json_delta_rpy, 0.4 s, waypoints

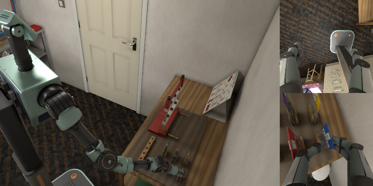R 515 -654 105, 60 -28 -75, 5 -92 39, 16, tips 0 -11 145, 12 22 146, -12 23 147. L 243 255 185, 0 4 -100, -5 -100 -4, 126, tips 0 75 145, 12 -74 147, -12 -74 147. Base. Camera -169 -917 1329, 55 51 -66, 71 -70 5

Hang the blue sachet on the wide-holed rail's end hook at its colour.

{"right": {"position": {"x": -0.8, "y": -0.2, "z": -1.1}, "rotation": {"roll": 0.6, "pitch": 0.1, "yaw": 0.3}, "grip": 0.01, "thumb": {"thumb_x": 0.0, "thumb_y": 11.0, "thumb_z": -5.0}, "index": {"index_x": 0.0, "index_y": -4.0, "index_z": 1.0}, "middle": {"middle_x": 0.0, "middle_y": -4.0, "middle_z": 1.0}}, "left": {"position": {"x": -0.5, "y": 0.3, "z": 0.0}, "rotation": {"roll": -0.1, "pitch": -0.1, "yaw": 0.1}}, "base": {"forward": -0.2, "left": 0.0, "turn_left": 0.0}}
